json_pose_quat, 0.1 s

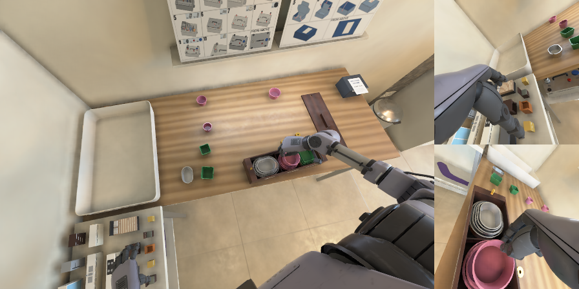R 284 -470 889, -4 -3 -100, 71 70 -5, 0, tips 15 41 124, 21 53 125, 5 51 125, -12 42 56, -28 40 52. L 224 271 1000, 12 0 -99, -99 0 -12, 96, tips 15 12 123, 26 -105 124, 5 -106 125, -16 -106 122, -40 -102 103. Base. Head -31 68. Camera 209 -30 1731, 33 -20 -92, -52 -85 0
{"right": {"position": [0.284, -0.470, 0.889], "rotation": [0.014, -0.387, -0.922, 0.020], "gripper": 0.000, "thumb": [0.015, 0.041, 0.124], "index": [0.021, 0.053, 0.125], "middle": [0.005, 0.051, 0.125], "ring": [-0.012, 0.042, 0.056], "little": [-0.028, 0.040, 0.052]}, "left": {"position": [0.224, 0.271, 1.000], "rotation": [0.044, -0.705, 0.706, -0.043], "gripper": 0.096, "thumb": [0.015, 0.012, 0.123], "index": [0.026, -0.105, 0.124], "middle": [0.005, -0.106, 0.125], "ring": [-0.016, -0.106, 0.122], "little": [-0.040, -0.102, 0.103]}, "base": [0.000, 0.000, 0.000], "head": [-0.548, 1.179]}

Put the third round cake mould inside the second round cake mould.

{"right": {"position": [0.284, -0.470, 0.870], "rotation": [0.013, -0.387, -0.922, 0.018], "thumb": [0.018, 0.063, 0.114], "index": [0.020, 0.040, 0.119], "middle": [0.005, 0.040, 0.119], "ring": [-0.011, 0.041, 0.057], "little": [-0.027, 0.039, 0.052]}, "head": [-0.545, 1.179]}
